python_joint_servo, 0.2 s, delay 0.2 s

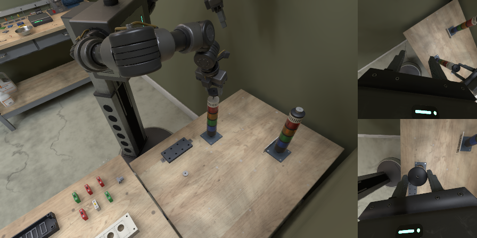R joints 116 33 -114 113 -55 13 -77, 517 -154 313, 11 29 -95, 94 -34 0, 49. L joints 144 12 -115 111 -66 23 16, 507 112 483, 38 6 -92, 17 -99 1, 62. Torso joints 775. Base. Camera 599 -815 862, -24 63 -73, 96 27 -8
right.servo_j([2.030, 0.574, -1.985, 1.972, -0.959, 0.233, -1.348])
right.gripper.move(0.049)
left.servo_j([2.511, 0.209, -2.005, 1.945, -1.154, 0.395, 0.276])
left.gripper.move(0.062)
torso.move(0.775)
base.move(0.000, 0.000, 0.000)

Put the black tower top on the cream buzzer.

right.servo_j([2.007, 0.574, -1.990, 1.976, -0.950, 0.205, -1.352])
right.gripper.move(0.044)
left.servo_j([2.511, 0.210, -2.005, 1.946, -1.153, 0.394, 0.277])
